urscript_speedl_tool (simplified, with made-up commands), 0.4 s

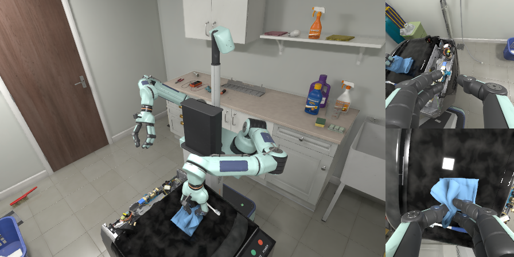R -40 814 606, -8 99 8, -80 -11 59, 1, tips 0 -12 175, 15 13 177, -15 10 177. L -316 680 937, -17 79 -59, -88 15 44, 30, tips 0 27 176, 15 -25 178, -15 -26 178. Camera 1869, -3 54 84, 100 6 0

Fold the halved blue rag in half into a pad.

right: speedl(in_tool([0.002, -0.065, 0.006, -0.06, 0.00, -0.02]), a=5)
right: rq_move(255)
right: set_thumb([0.000, 0.000, 0.000])
right: set_index([0.000, 0.000, 0.000])
right: set_middle([0.000, 0.000, 0.000])
left: speedl(in_tool([0.000, 0.000, 0.000, 0.00, 0.00, 0.00]), a=5)
left: rq_move(204)
left: set_thumb([0.000, 0.000, 0.000])
left: set_index([0.000, 0.000, 0.000])
left: set_middle([0.000, 0.000, 0.000])
